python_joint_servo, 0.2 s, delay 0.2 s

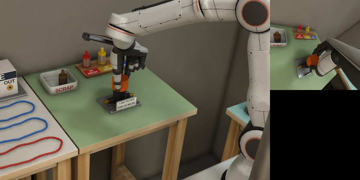R joints -25 9 111 -61 65 77, 595 121 96, 0 1 -100, 70 -72 -1, 47, tips 22 32 176, 34 101 178, 9 100 177, -14 57 88, -30 57 79. Torso joints 454. Camera -465 824 873, 68 -49 -54, -54 -84 8
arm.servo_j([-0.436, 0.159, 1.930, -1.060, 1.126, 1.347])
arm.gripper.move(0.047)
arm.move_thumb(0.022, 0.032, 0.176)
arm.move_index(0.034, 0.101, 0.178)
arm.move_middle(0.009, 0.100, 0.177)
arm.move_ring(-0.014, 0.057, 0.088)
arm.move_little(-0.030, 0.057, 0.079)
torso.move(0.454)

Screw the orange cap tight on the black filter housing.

arm.servo_j([-0.452, 0.451, 1.528, -1.136, 1.846, 1.617])
arm.gripper.move(0.033)
arm.move_thumb(0.024, 0.069, 0.165)
arm.move_index(0.032, 0.081, 0.173)
arm.move_middle(0.008, 0.081, 0.171)
arm.move_ring(-0.014, 0.058, 0.083)
arm.move_little(-0.030, 0.058, 0.075)
